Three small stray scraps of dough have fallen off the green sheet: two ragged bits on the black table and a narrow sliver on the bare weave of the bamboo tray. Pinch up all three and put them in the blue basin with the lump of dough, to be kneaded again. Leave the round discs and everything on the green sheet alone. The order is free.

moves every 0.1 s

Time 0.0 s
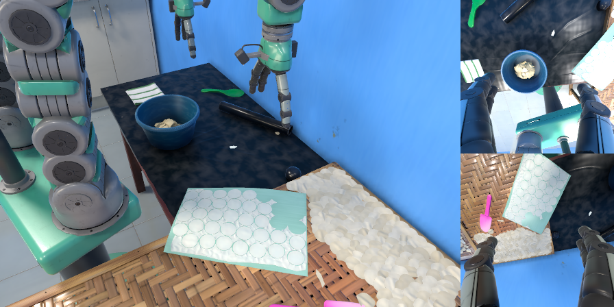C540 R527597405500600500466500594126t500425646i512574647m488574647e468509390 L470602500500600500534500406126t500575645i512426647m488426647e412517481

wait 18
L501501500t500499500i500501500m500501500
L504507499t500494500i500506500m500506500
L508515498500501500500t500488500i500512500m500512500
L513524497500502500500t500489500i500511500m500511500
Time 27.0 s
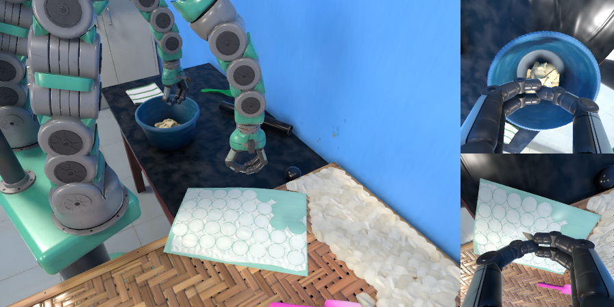C540 R514659417500600499598500520000t500493629i512503630m488503631e480536415 L453662507501600500446501416000t500508629i512498631m488499630e419541490

R472499539 L469531505
R474500535 L481538503
R478500529 L490537501
R481500524 L496531501
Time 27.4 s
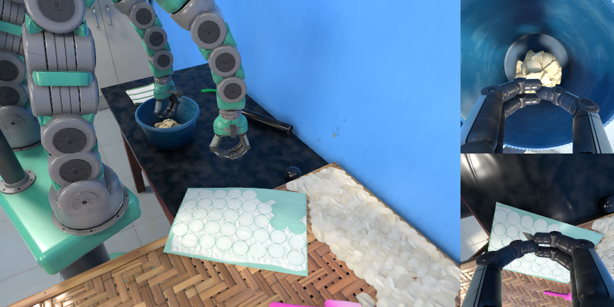C540 R505658430500600500598500520000t500493629i512503630m488503631e470536426 L445675508500600500446500416000t500508629i512498631m488499630e420549495

R486500519 L499522500
R490500514 L500515500
R495500507 L501508500
R498500502
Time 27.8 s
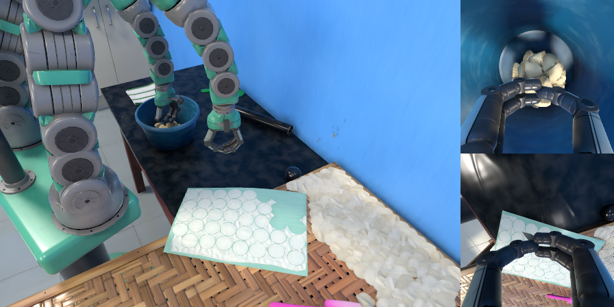C540 R500658436500600500598500520000t500493629i512503630m488503631e465536431 L445683508500600500446500416000t500508629i512498631m488499630e423555496

L500500500
hold
R500500500
R497500505 L500499500t500500499i500498499m500497500
R493500510 L500497500t500513501i500484500m500483501
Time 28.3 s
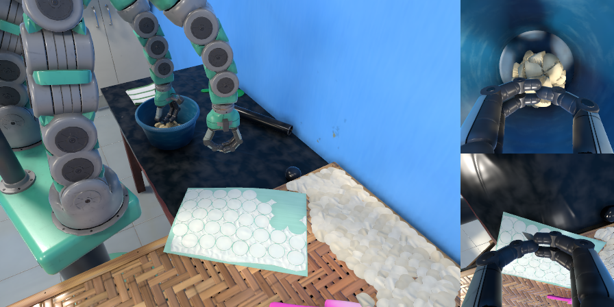C540 R500658437500600500598500520000t500493629i512503630m488503631e465536431 L445682508500600500446500416000t500508629i512498631m488498630e423554496

R487500516 L500496500t500522501i500475501m500479501
R483500522 L500494500t500522501i500479500m500476500
R479500528 L500487500i500484500
R475500532e473503524 L500478500m500490500
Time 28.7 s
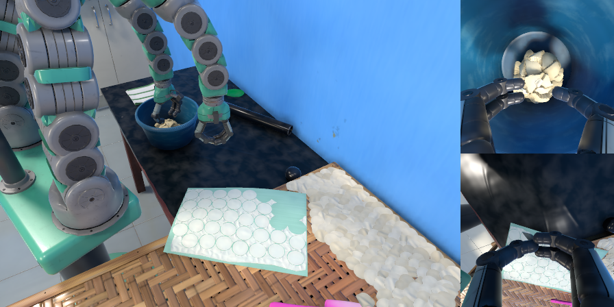C540 R491658447500600500598500520000t500493629i512503630m488503631e458536437 L445678508500600500446500416042t500531630i512472631m488472630e421552495

R473500534 L501468501
R473500535 L500460501
R473500535 L496455505t500499500
R473500535 L492456511
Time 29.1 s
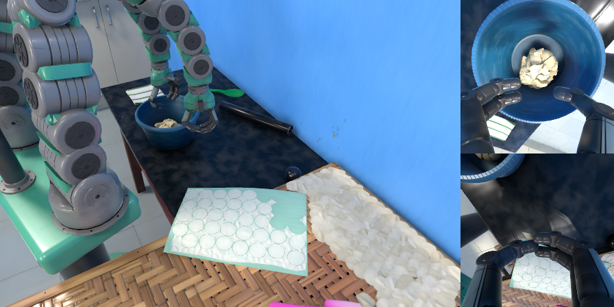C540 R480658463500600499598500520000t500493629i512503630m488503631e445538448 L444660509500600500446500416045t500532630i512470631m488470631e413540492

R473501535 L484462521
R473501536 L478470530
R474500536 L474480536
R473499536 L472487539
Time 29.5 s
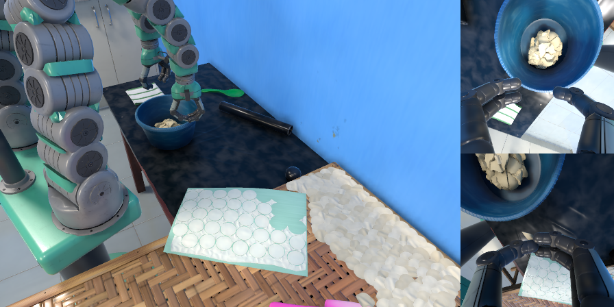C540 R468658478500600499598500520000t500493629i512503630m488503631e434541456 L435649522500600500446500416045t500531630i512470631m488470631e401532498

R473500534 L471490540
R473500535 L472490540
R474500536 L472490540
R473501535 L472490540
